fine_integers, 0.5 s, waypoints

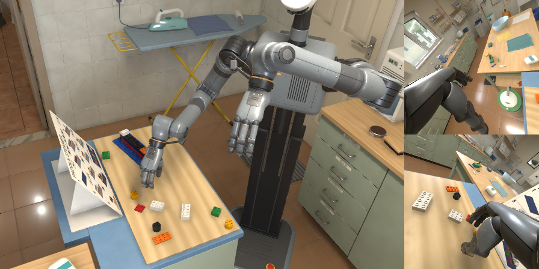R 429 -397 91, -2 0 -100, 100 -8 -2, 49, tips 17 15 123, 27 80 125, 6 81 124, -13 40 66. L 592 -44 538, 0 0 -100, -100 0 0, 96, tips 17 13 122, 29 -106 123, 6 -107 125, -18 -107 121. Camera 1415 114 1191, -75 -25 -62, -35 93 5
42897,-39695,9105,-22954,-21264,242,4929,1690,1462,12339,2656,7989,12450,560,8094,12423,-1311,4020,6639,59161,-4434,53823,-22214,22204,-11,9600,1686,1264,12196,2906,-10598,12349,560,-10691,12459,-1799,-10702,12099

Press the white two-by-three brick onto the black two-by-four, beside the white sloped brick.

48416,-35368,6975,-20973,-23336,-65,5163,1683,1276,12380,2687,8029,12477,560,8122,12476,-1326,4025,6681,59183,-4446,53808,-22210,22219,-5,9600,1684,1264,12196,2906,-10598,12349,560,-10691,12459,-1799,-10702,12099
